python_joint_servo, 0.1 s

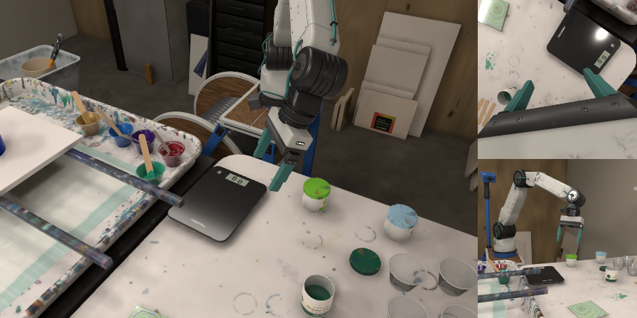R joints 62 28 82 -23 66 -97, 482 -668 185, -27 -26 -93, -70 72 0, 98. Camera 732 -1235 715, -38 67 -63, 87 49 1
arm.servo_j([1.083, 0.489, 1.432, -0.407, 1.145, -1.698])
arm.gripper.move(0.098)

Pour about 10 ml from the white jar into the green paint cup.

arm.servo_j([1.034, 0.573, 1.359, -0.466, 1.101, -1.726])
